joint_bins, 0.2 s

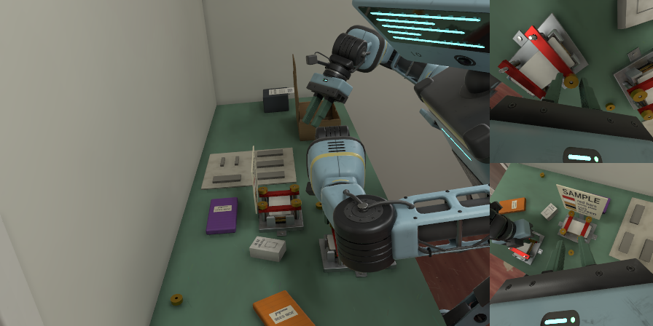R joints 150 77 -95 135 -85 66 28, 444 -250 1068, 54 36 -76, 57 -82 0, 26. L joints 114 7 -84 101 -95 95 132, 415 -45 887, 0 -1 -100, 62 -78 0, 32. Torso joints 369. Base. Camera 524 890 1506, 8 -90 -43, -99 -4 -11

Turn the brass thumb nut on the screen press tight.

128 128 128 128 128 128 128 60 129 129 127 128 129 126 206 75 128 128 128 128
